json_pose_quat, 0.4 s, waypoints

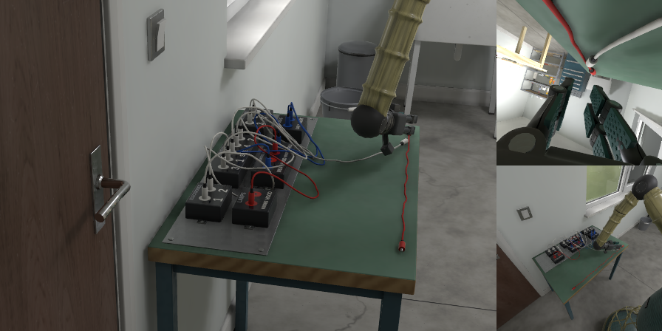R 530 -417 68, -51 -81 -31, 85 -53 0, 28. Camera 845 1581 802, 5 -91 -40, -100 -6 2
{"arm": {"position": [0.530, -0.417, 0.068], "rotation": [0.285, 0.708, 0.391, -0.515], "gripper": 0.028}}

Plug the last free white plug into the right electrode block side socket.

{"arm": {"position": [0.533, -0.420, 0.052], "rotation": [0.285, 0.712, 0.386, -0.513], "gripper": 0.020}}
